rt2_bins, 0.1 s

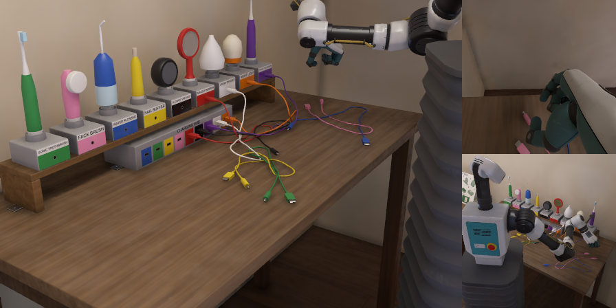R 337 -627 124, 22 -32 -92, -83 -56 0, 15, tips 17 26 107, 17 68 108, 7 44 74, -10 40 66, -22 39 60. Base. Camera 422 1108 533, 10 -92 -38, -99 -11 -1

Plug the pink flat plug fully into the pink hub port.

0 125 139 118 126 127 117 215 128 128 128 128 128 128 128 128 128 128 128 128 128 128 128 128 128 128
